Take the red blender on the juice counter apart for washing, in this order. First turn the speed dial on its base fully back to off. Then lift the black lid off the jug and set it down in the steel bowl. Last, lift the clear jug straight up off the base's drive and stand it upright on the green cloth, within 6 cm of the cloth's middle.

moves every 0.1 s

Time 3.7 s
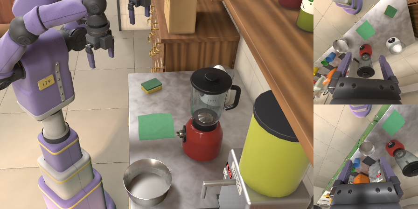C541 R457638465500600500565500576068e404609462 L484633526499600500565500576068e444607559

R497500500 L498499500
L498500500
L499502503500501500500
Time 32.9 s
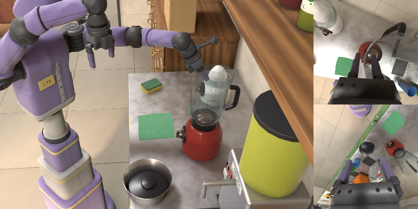C541 R458638465500600500565500576068e404609462 L546679501551586508526493404026e478652531

L498508501
hold
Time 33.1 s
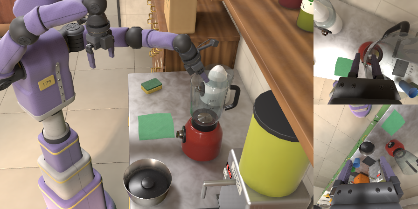C541 R458637465500600500565500576068e404609462 L546680501551586508526493404026e478653531

hold
L497498500500500500474
hold
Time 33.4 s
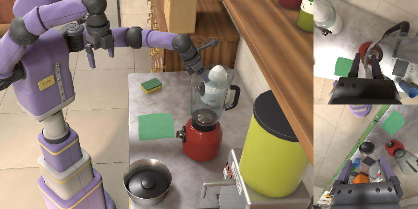C541 R458637465500600500565500576068e404609462 L546680501551586508526493404025e478653531

hold
hold
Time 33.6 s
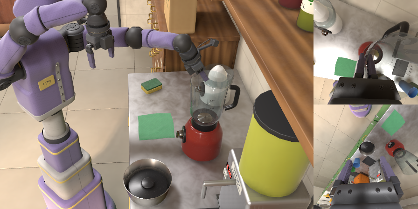C541 R458638465500600500565500576068e404609462 L546680501551586508526493404007e478653531

hold
hold
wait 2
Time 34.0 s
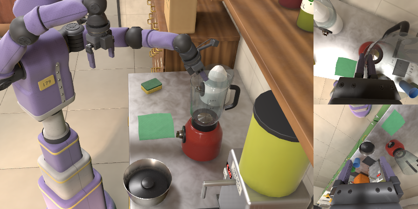C541 R458638465500600500565500576068e404609462 L546680501551586508526494404007e478653530

L496490500
L496480501
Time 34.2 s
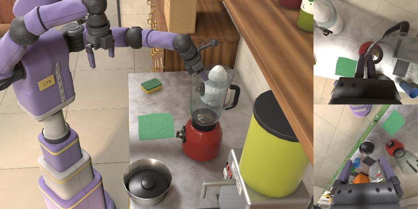C541 R458638465500600500565500576068e404609462 L546679501550586509526495404007e478652530

L491474504
L483473509498502498500
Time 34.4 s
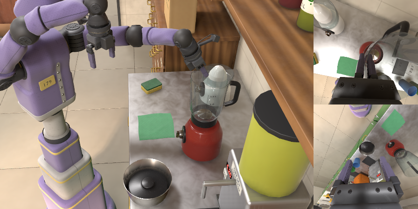C541 R458638465500600500565500576068e403609462 L545674502550586509526495404007e478650531

L473481518498504498500e498500536
L464492526498505499500e495506548
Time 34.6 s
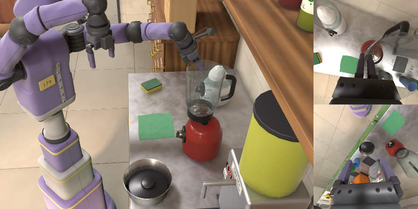C541 R458637465500600500565500576068e403608462 L540670505551586507522494403007e478650539

L459498531499506499500e489508552
L458498531498506499500
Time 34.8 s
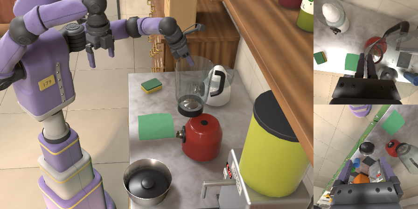C541 R458637465500600500565500576068e403609462 L531670512551586504517494402007e475652551

L458499530498506500500
L458501530499507499500
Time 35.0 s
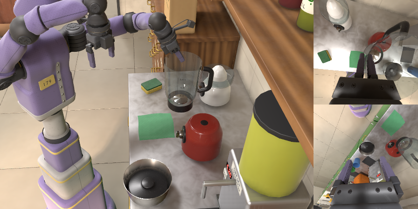C541 R458637465500600500565500576068e403609462 L522670519551586501512494401007e470652562

L459508529499507499500
L462517527499508500500
